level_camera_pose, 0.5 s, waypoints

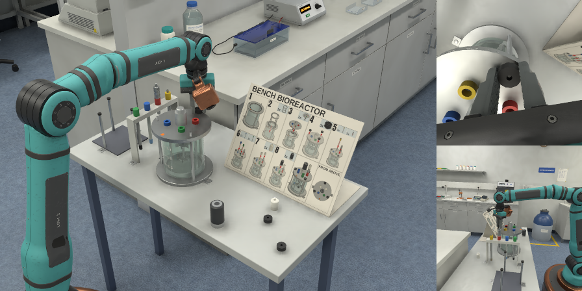R -89 870 1549, 0 100 0, 100 0 6, 25. Camera 1072, -1 55 84, 100 3 0
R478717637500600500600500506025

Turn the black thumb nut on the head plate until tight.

R478717637500600500593500463040
